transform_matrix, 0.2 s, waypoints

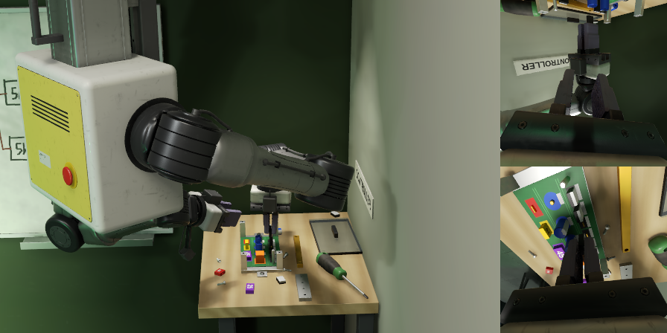R 484 101 75, -2 1 -100, 73 -68 -2, 7. L 342 75 156, 93 10 -37, -2 98 21, 27. Base. Camera -624 -1296 884, 56 75 -34, 80 -61 -2
right matrix: 0.682 0.731 -0.019 0.484 0.731 -0.682 0.005 0.101 -0.009 -0.018 -1.000 0.075; gripper: 0.007
left matrix: -0.379 -0.019 0.925 0.342 0.188 0.977 0.097 0.075 -0.906 0.211 -0.367 0.156; gripper: 0.027
base: 0.000 0.000 0.000

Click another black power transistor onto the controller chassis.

right matrix: 0.595 0.804 0.000 0.488 0.804 -0.595 0.000 0.103 0.000 0.000 -1.000 0.059; gripper: 0.000
left matrix: -0.381 -0.019 0.924 0.342 0.188 0.977 0.097 0.075 -0.905 0.211 -0.369 0.156; gripper: 0.028
